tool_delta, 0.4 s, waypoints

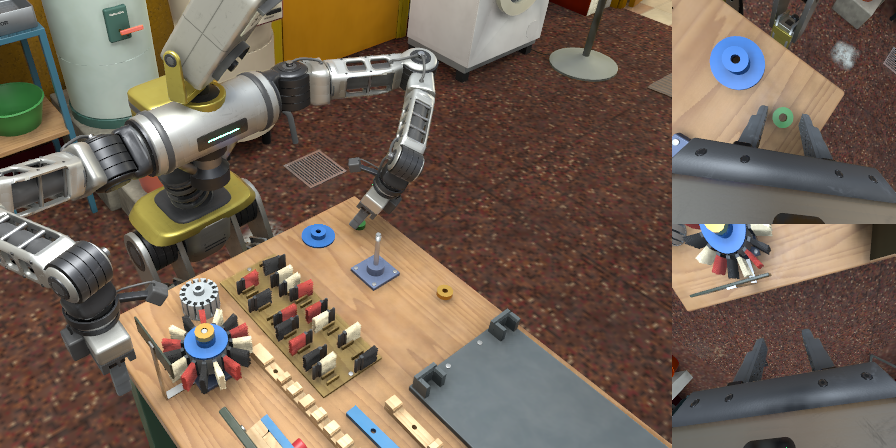R -302 793 554, 0 100 0, 62 0 -78, 50. L 80 978 1116, -40 89 22, 48 -1 88, 45. Base. Camera 1010, 2 67 74, 100 -2 0

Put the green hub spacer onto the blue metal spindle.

R501500500500500499500 L493500513500500500500 B500500500
